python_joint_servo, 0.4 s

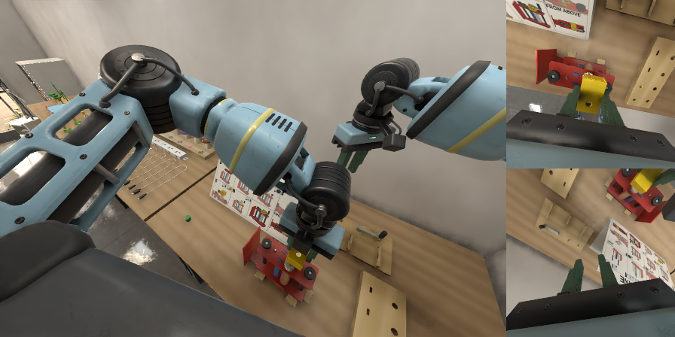R joints 114 21 -84 80 -84 100 -152, 529 -101 327, 1 1 -100, -51 86 1, 28. L joints 126 6 -110 111 -75 67 80, 336 -25 211, -1 0 -100, -30 -95 0, 37. Torso joints 485. Base. Camera 136 26 616, 72 24 -65, 31 -95 0
right.servo_j([1.983, 0.375, -1.462, 1.388, -1.464, 1.743, -2.645])
right.gripper.move(0.028)
left.servo_j([2.195, 0.112, -1.927, 1.934, -1.317, 1.166, 1.401])
left.gripper.move(0.037)
torso.move(0.485)
base.move(0.000, 0.000, 0.000)

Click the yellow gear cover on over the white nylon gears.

left.servo_j([2.196, 0.142, -1.937, 1.971, -1.337, 1.151, 1.411])
left.gripper.move(0.027)
